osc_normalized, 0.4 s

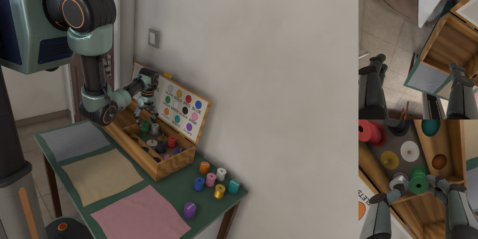R 452 -193 128, 0 0 -100, -75 66 0, 32, tips 0 -25 145, 12 23 146, -12 24 146. L 559 188 258, 0 0 -100, 0 -100 0, 126, tips 0 75 145, 12 -74 147, -12 -74 147. Base. Camera -405 -691 736, 81 31 -50, 42 -90 13

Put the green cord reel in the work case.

[0.006, 0.010, -0.039, 0.000, 0.000, 0.000, 0.74, 0.000, 0.000, 0.000, 0.000, 0.000, 0.000, 0.000, 0.000, 0.000, 0.000, 0.000, 0.000, 0.000, 0.000, 0.000, -1.00, 0.000, 0.000, 0.000, 0.000, 0.000, 0.000, 0.000, 0.000, 0.000, 0.000, 0.000, 0.000]
